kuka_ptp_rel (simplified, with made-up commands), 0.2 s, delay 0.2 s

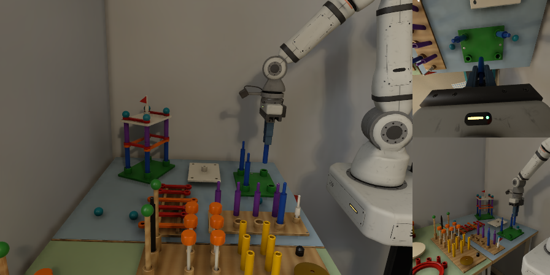R joints 11 3 135 1 43 -13, 390 -63 154, 0 1 -100, 2 -100 -1, 15. Torso joints 404. Camera 585 856 433, 0 -96 -29, -100 -1 4

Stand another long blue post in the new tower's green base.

PTP_REL {A1 2.73, A2 2.00, A3 0.43, A4 0.00, A5 -2.43, A6 -2.73}
GRIP(0.0)
